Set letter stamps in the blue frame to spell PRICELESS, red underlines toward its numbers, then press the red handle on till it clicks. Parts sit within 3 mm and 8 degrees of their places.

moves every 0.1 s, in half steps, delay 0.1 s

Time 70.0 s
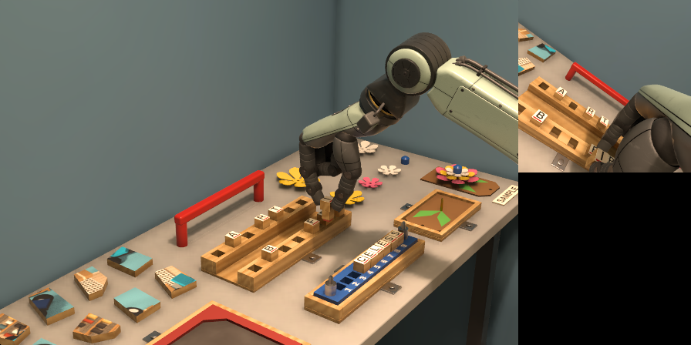C523 R522637540500600501423499564003t519540648i522572650m508553578r487549569e619604481

R525504412m500501499r500502498
R521506426
R516512443
R510518461
R506522480
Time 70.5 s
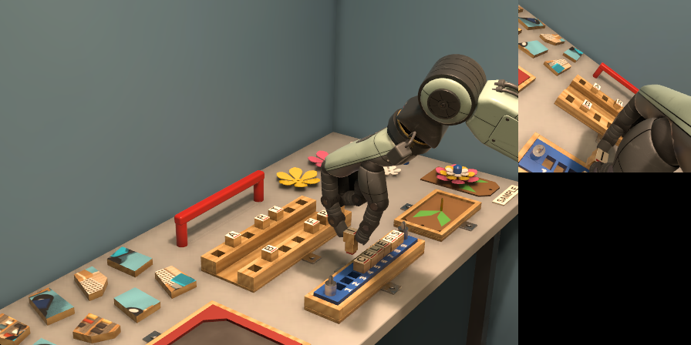C523 R528638518500600501423500564004t519540648i521572650m508554576r487552567e632605473

R503524494
R500516500
hold
hold
hold
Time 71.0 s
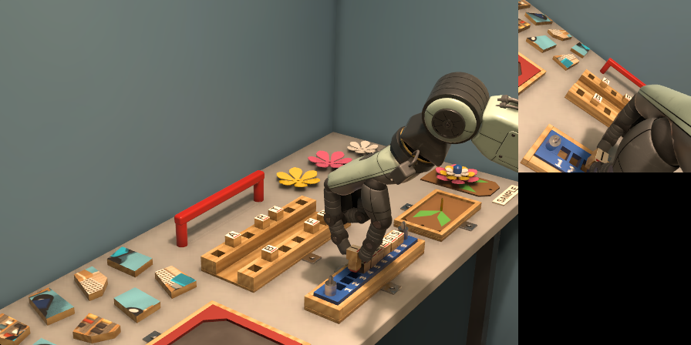C523 R529643516500600500423500564004t519540648i521572650m508554576r487552567e634605472

R500502500500504500500
R500506500500506500500
R500512500
R500516500
R500518500t502509498
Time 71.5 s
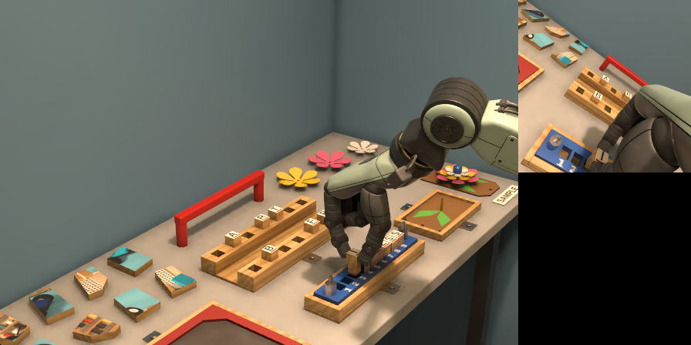C523 R529645515500600500425500566004t519540648i521572650m508554576r487552567e634605472

R500518500t502507498i501494498
R500516500t500502499i500498499
R500514500t499500500i500501500
R500510500t500499500
Rt500499500
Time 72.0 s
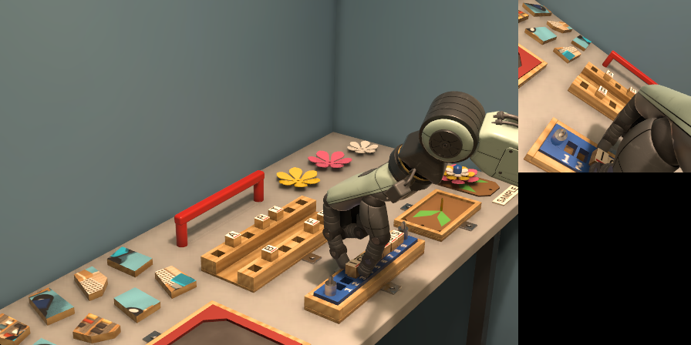C523 R529649515500600500425500566006t519539648i521573650m508554576r487552567e635605472

Rt500499500i500501500
Rt500497500i499503500
Rt500496500i499504500
Rt500497500m500500502r500499502
R500496500i500502500m500499506r500499506
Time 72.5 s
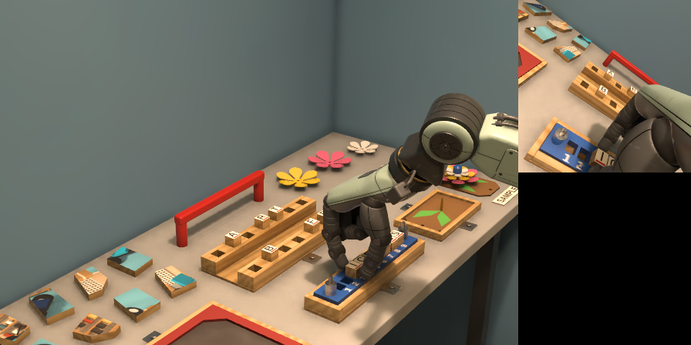C523 R529649515500600500425500566011t519535648i521577650m508554576r487552567e635605472

R500486500m500499504r500499507
R498474502i500501500m500499508r500499507
R489466513m500500505r500499506
R477466528m500501505r500498505
R459478546m500500503
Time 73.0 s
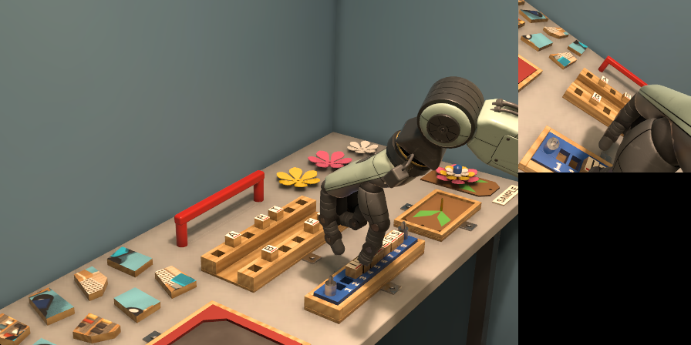C523 R527643517500600500425500566012t519534648i521579650m508552585r487549577e633605472

R444492561500498500500m499500503
R435496572
R434498576m500500502
R434500576
R434500574502498500500
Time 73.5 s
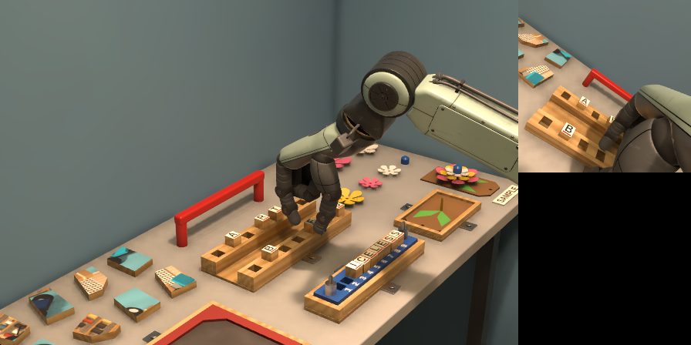C523 R511641536501600499424501565012t519534648i521579650m508552589r487548579e614603481

R439502570
R446506561
R459518544
R475530526
R491532511
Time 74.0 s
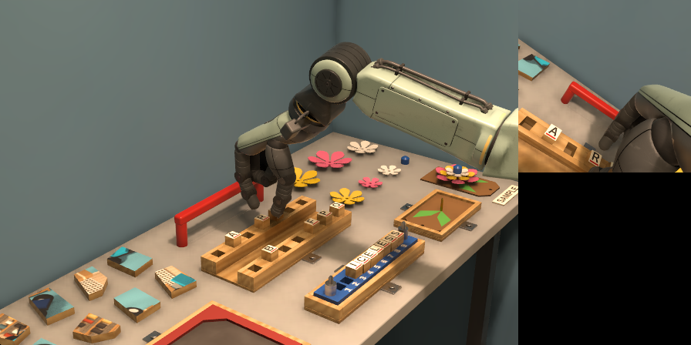C523 R497644552501600499424501565012t519534648i521579650m508552589r487548579e597597493

R498528504
R500518500
hold
hold
hold
R500502498t500502500i500497500
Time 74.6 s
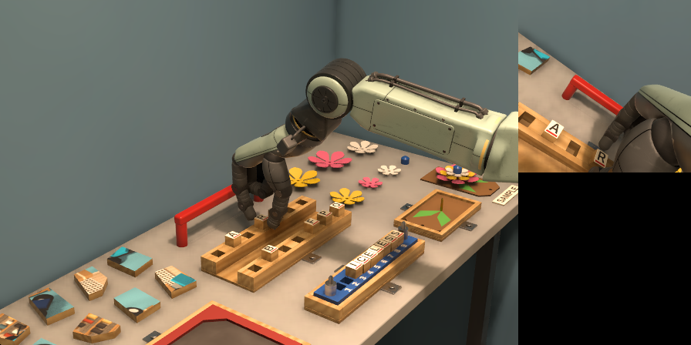C523 R496649553501600500424500565012t519534648i521579650m508552589r487548579e596596494

R500504500t500504500i500496500
Ri500495500
Rt500503500i500495500
Rt500503500i500495500
Ri500495500
